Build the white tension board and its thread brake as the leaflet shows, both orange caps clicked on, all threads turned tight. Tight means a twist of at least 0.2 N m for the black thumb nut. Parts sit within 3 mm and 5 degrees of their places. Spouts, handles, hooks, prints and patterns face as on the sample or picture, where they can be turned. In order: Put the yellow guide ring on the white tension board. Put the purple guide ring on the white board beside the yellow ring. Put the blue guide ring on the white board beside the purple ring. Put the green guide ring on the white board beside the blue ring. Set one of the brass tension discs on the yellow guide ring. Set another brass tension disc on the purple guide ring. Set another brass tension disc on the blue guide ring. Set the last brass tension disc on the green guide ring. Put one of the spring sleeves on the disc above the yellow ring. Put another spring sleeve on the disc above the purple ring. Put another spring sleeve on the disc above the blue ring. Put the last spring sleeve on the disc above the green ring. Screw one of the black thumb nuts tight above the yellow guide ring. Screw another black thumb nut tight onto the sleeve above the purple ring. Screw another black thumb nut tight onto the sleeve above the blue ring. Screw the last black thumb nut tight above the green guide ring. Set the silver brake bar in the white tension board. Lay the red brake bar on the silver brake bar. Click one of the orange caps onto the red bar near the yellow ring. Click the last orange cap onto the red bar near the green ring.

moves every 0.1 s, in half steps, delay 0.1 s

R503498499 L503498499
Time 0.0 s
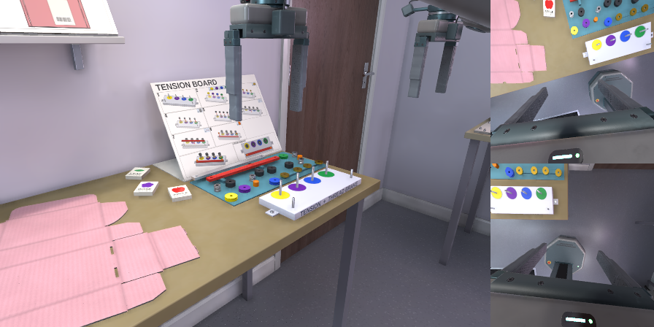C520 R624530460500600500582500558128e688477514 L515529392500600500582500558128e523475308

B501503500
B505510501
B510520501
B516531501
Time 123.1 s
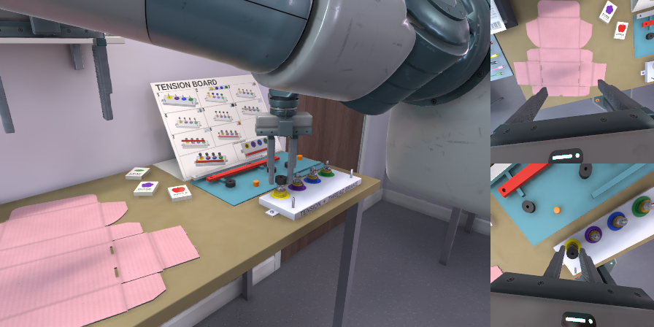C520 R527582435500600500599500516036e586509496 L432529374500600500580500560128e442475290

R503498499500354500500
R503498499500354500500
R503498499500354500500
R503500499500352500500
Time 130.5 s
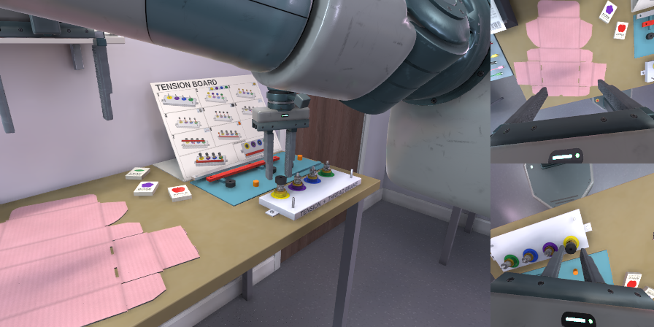C520 R525577436501600500408501461041e586517495 L432529374500600500580500560128e442475290

R434480543499378502500
R429488545499380502500
R428494547500380500500
R428500547500380500500
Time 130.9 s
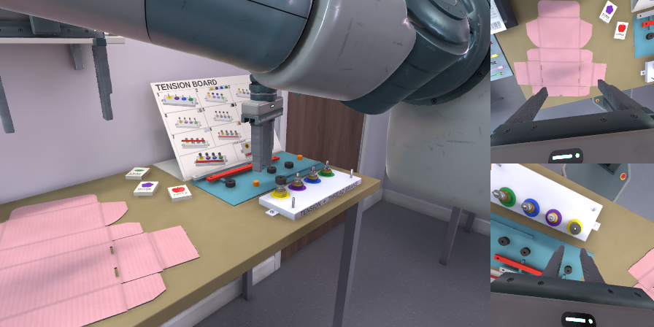C520 R514574443500600500454500411041e583505494 L432529374500600500580500560128e442475290

R428506547499380502500
R431516546499378502500
R433528545501378503500
R442542538501374503500
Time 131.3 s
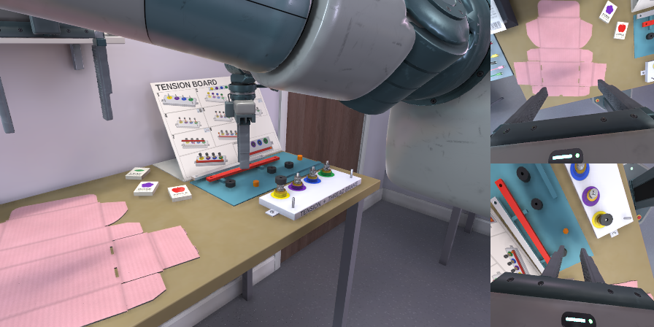C520 R502576450501600499521499402041e578505491 L432529374500600500580500560128e442475290

R457552528501370503500
R473554520499366502500
R486544509499362502500
R496530505501376503500
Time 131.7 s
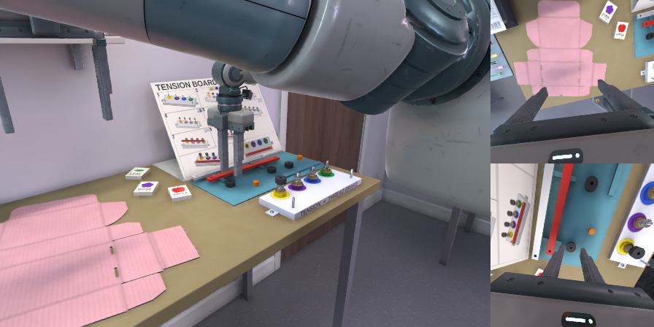C520 R495584455500600500581499442041e573508488 L432529374500600500580500560128e442475290

R500516500501414503500
hold
R503500499500486500500
hold
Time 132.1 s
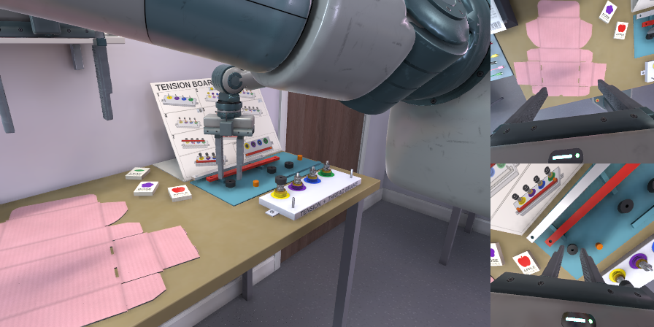C520 R494588455500600500599500485041e573510488 L432529374500600500580500560128e442475290

hold
R503508499
R503520499
R503532499
